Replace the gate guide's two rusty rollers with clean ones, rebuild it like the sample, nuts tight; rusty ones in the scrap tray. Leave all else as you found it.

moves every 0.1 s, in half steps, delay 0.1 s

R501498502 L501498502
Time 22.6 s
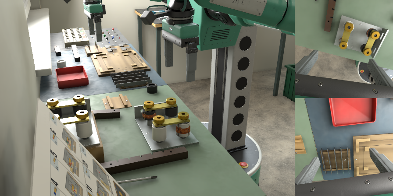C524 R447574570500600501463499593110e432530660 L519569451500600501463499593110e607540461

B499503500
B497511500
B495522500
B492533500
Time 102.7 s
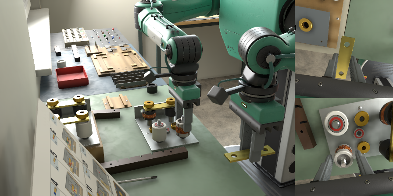C524 R521609453500600500472500596050e500549544 L549591389500600500473500596025e642539393

R501498502500502500460
R501498502500500500460
R501498502500500500490
R501498502500500500490
R501492502500500500490
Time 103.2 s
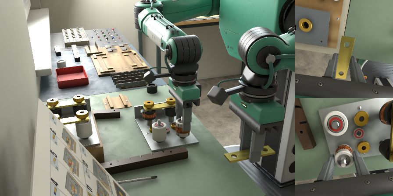C524 R521609453500600500473500596039e500549543 L549591389500600500473500596025e642539393

R501480502
R501460502
R501442502
R501428502
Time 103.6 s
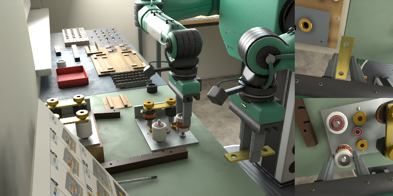C524 R521603453500600500473500596039e500547543 L549592389500600500473500596025e642539393

R501422504
R483424522499504502500e488460519
R456432549500510500500e468464544
R433454574500518500500e454474569
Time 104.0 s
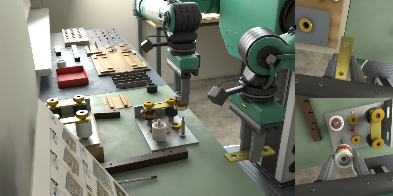C524 R518587456499600500475500597039e499538545 L549591389500600500473500596025e642538393

R424480585500524500500
R421492589500528500500
R421496589501530498500
R418500590500530500500e462502591
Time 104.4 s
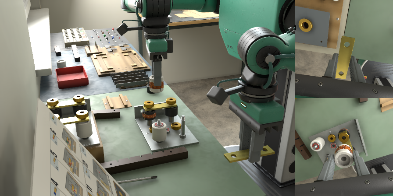C524 R501583474500600500494500600039e488535563 L549591389500600500473500596025e642538393

R418500590500530500500e468498591
R418498590500530500500
R421500589502528501500
R419500588502528501500
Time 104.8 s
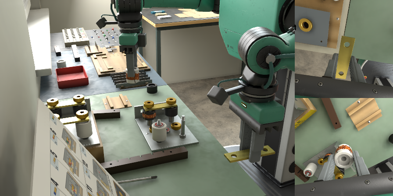C524 R483583494500600500517500599039e480536584 L549591389500600500473500596025e642538393

R418498590500530500500
R420498590500530500500e492500579
R420500590500530500500e496498574
R421498589500528500500e500500569
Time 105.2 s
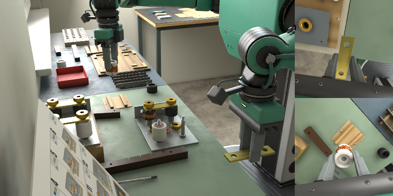C524 R465584513500600500538500592039e477537603 L549591389500600500473500596025e642538393

R418500590500528500500
R418500590500528500500
R419500588500530500500
R421498589502530501500e507500546
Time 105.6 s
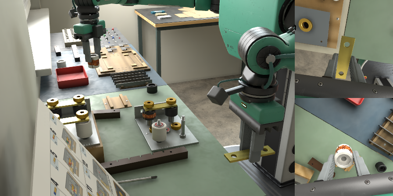C524 R447584533500600500558500582039e478538619 L549591389500600500473500596025e642538393

R421498589501528502500e507496540
R419500588499528502500e507502538
R421504589500530500500e504504526
R430512579500526500500e503506518
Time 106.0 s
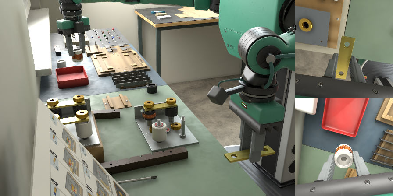C524 R429584552500600500574500567039e480538629 L549591389500600500473500596025e642538393

R446522561499518502500e501512511
R467518538499510502500
hold
hold
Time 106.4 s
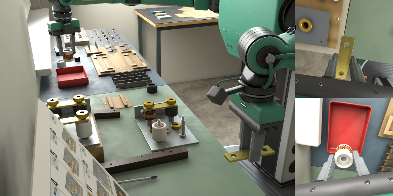C524 R419588563500600500582500557039e481540633 L549591389500600500473500596025e642538393

hold
R502498501
hold
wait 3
R510538503
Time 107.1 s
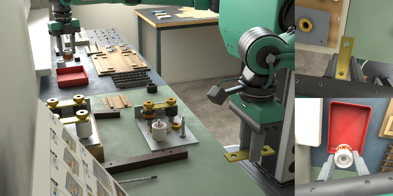C524 R419588563500600500582500557039e481540633 L549591389500600500473500596025e642538393

R513578504
R509598505
R503592503500500500500e499538496
R501566502e501524496
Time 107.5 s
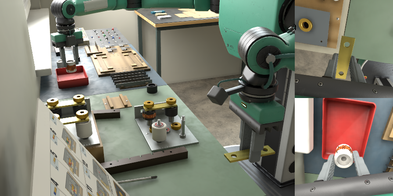C524 R421602563500600500582500557039e481547635 L549591389500600500473500596025e642538393

R501532502
R501512502
hold
hold
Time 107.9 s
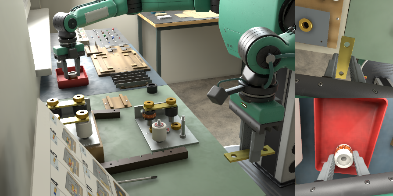C524 R421612564500600500582500558039e481550634 L549591389500600500473500596025e642538393

R501498502500500500515
hold
hold
hold
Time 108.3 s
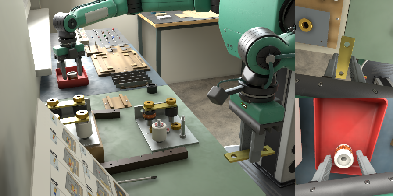C524 R421612564500600500582500558054e481550634 L549592389500600500473500596025e642538393

R502494501
R502470501
R498442508500496500500
R483422536500480500500
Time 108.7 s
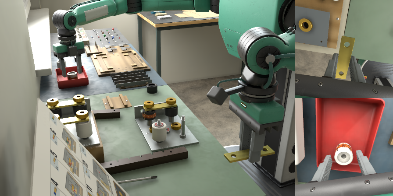C524 R421606564500600500581500559054e481548635 L549591389500600500473500596025e642538393

R466422569500458500500
R451444598499430502500e510474530
R443470610499410502500e507484525
R440486615500404500500e509494519
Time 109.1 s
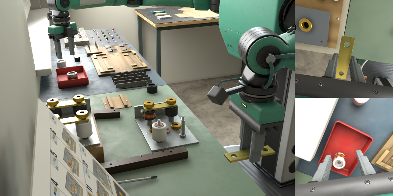C524 R412594580500600500552500585054e483543640 L549591389500600500473500596025e642538393

R441492612502406501500e504496507
R449504599501420502500e499504502
R461516580501442502500e495506494
R478516550502468501500e498506493
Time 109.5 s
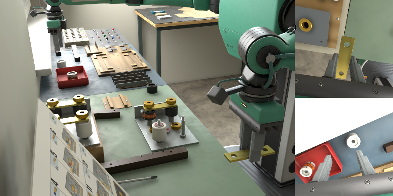C524 R399594604500600500487500599054e484542644 L549591389500600500473500596025e642537393

R493504517502488501500
hold
hold
hold
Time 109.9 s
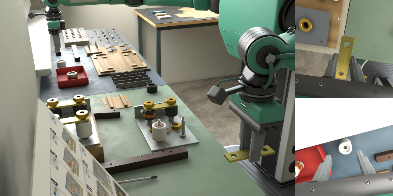C524 R398595606500600500482500598054e484543643 L549591389500600500473500596025e642538393

hold
R506538506
R509574511
R507576511
R503552503
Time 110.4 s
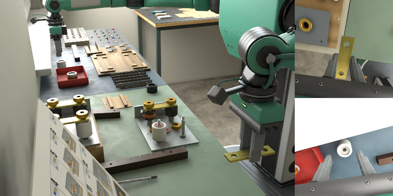C524 R399603607500600501482499598054e484547645 L549591389500600500473500596025e642538393

R502534499
R502522499
R502512501
hold
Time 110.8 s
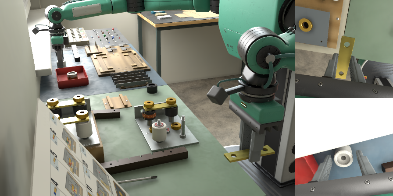C524 R399612608500600501482499598054e485551645 L549591389500600500473500596025e642538393

hold
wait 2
R501498502500500500460
R501498502500500500460
R502498501498500499460
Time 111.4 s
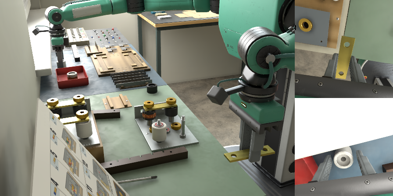C524 R399613608500600500482500598054e485551645 L549591389500600500473500596025e642538393

hold
hold
R502498501499500502460
R502498501499500502490
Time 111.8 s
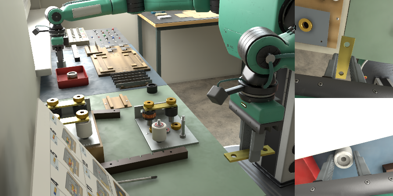C524 R399613608500600500482500598039e485551645 L549591389500600500473500596025e642538393

R501498502500500500490
R502496501500500500490
R502488501
R501474502e495486494
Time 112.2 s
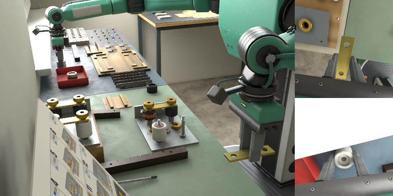C524 R399613608500600500482500598039e485551645 L549591389500600500473500596025e642538393

R502442501e499470498
R507410496e496460499
R525404474
R546414447
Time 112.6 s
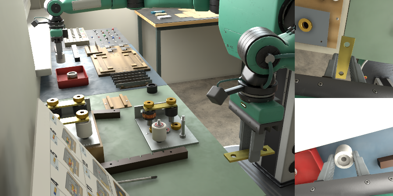C524 R400602607500600500482500598039e485545646 L549591390500600500473500596025e642538393

R563446425
R574474410501500498500e501488498
R580492403
R581496401
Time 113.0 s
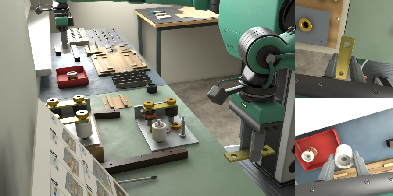C524 R412589592499600500482500598039e486540648 L549591390500600500473500596025e642538393

R581496401
R580498403e487500469
R579498405e486496464
R581498401e483498453
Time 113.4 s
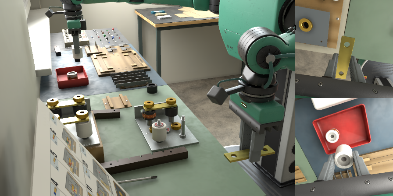C524 R429588570500600501482499598039e484540645 L549591389500600500473500596025e642538393

R580498403e484500451
R581496401e483498445
R580496403e483500434
R579498405e484498428
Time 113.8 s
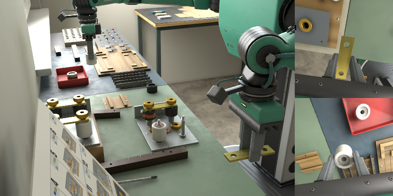C524 R446588548499600500482500598039e481539634 L549591389500600500473500596025e642537393

R580496403
R579496405
R579496405
R579496405e497494409
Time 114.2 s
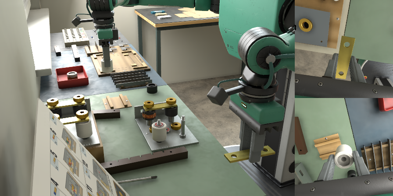C524 R464588526500600501482499598039e478539618 L549592389500600500473500596025e642538393

R579498405e502492406
R579496405
R579496405
R579496405
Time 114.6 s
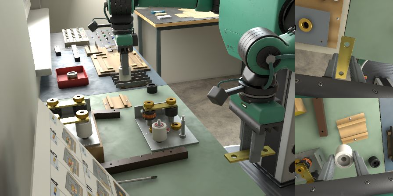C524 R481588504500600501482499598039e478538597 L549592389500600500473500596025e642538393

R581496406e525498392
R581496406e531492399
R579498407498500499500e539498395
R579498405e546500397
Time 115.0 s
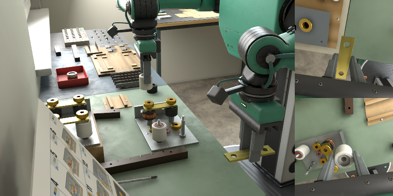C524 R498587483499600500482499598039e483536574 L549591389500600500473500596025e642538393

R579496405e554496397
R576500408 Le498496499
R565510424
R549520442
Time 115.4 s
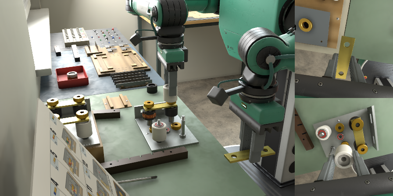C524 R515587461500600501482499598039e494536552 L549592389500600500473500596025e642538393

R526516470
R508504494
R501498504
L501496502
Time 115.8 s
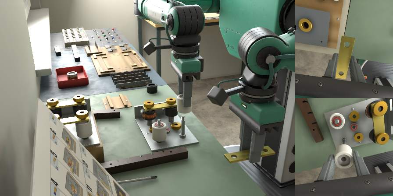C524 R521591453500600500482500598039e500538543 L549592389500600500473500596025e642538393

hold
hold
R499506502
R499516504
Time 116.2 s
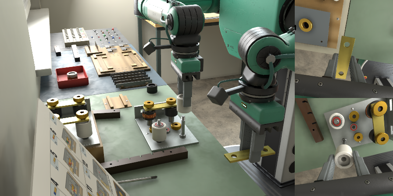C524 R521590453500600500482500598039e500538544 L549592389500600500473500596025e642538393

R499524504
R499528502
R501536502
R501542502
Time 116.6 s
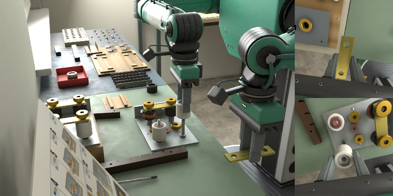C524 R521596453500600500482500598039e500541544 L549592389500600500473500596025e642538393

R501544502
R501544502
R501534502
R501522502
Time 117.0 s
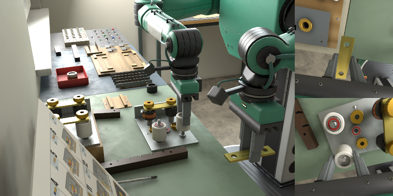C524 R521606453500600500482500598039e500547543 L549592389500600500473500596025e642538393

R501510502
hold
hold
hold
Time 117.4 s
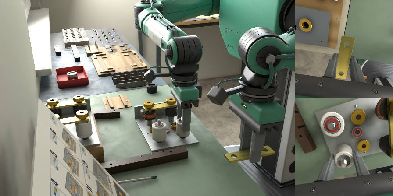C524 R521609453500600500482500598039e500549543 L549592389500600500473500596025e642538393

hold
R499496504
hold
R501496502
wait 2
R501498502500500500511
hold
